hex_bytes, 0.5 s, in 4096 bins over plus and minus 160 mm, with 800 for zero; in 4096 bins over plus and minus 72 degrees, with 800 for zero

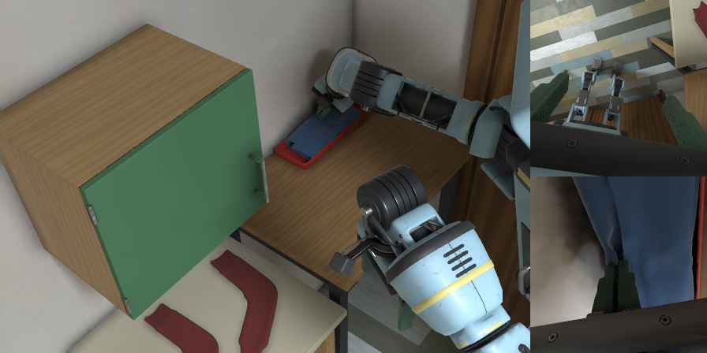R 60 1208 1512, -34 89 31, 67 46 -58, 2. L 114 853 619, 1 100 0, -34 0 94, 110. Base. Camera 1266, -6 69 72, 100 8 0

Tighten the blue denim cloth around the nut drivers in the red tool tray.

7F67B87C5800800800FDB800800800800800800000800800800
